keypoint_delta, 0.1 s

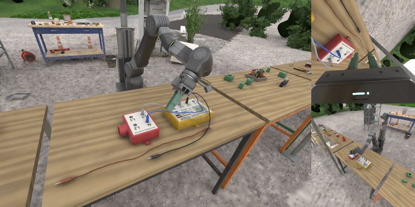R 73 316 446, -51 72 -48, 9 -50 -86, 28. Base. Camera 506, 3 56 83, 100 -6 0

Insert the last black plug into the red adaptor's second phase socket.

R495518468482490507493499504 B500500500
